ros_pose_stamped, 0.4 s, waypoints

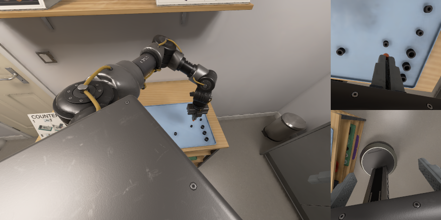R 408 -207 412, 0 0 -100, 0 -100 0, 110. L 488 259 118, 1 0 -100, 82 -57 1, 4. Base. Head 52 54. Camera 96 57 753, 37 46 -81, 78 -62 0
right_pose: {position: {x: 0.4085, y: -0.2068, z: 0.4123}, orientation: {x: -1.000, y: 0.001, z: 0.000, w: 0.000}}
right_gripper: {position: 0.1100}
left_pose: {position: {x: 0.4875, y: 0.2588, z: 0.1185}, orientation: {x: 0.887, y: 0.462, z: 0.002, w: 0.004}}
left_gripper: {position: 0.0036}
base: {forward: 0.0000, left: 0.0000, turn_left: 0.000}
head: {pan: 0.899, tilt: 0.940}

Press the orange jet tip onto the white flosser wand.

right_pose: {position: {x: 0.4086, y: -0.2065, z: 0.4124}, orientation: {x: -1.000, y: 0.001, z: 0.000, w: 0.000}}
left_pose: {position: {x: 0.4710, y: 0.2996, z: 0.1708}, orientation: {x: 0.887, y: 0.462, z: 0.000, w: 0.000}}
left_gripper: {position: 0.0000}
base: {forward: 0.0001, left: 0.0000, turn_left: 0.000}
head: {pan: 0.898, tilt: 0.940}
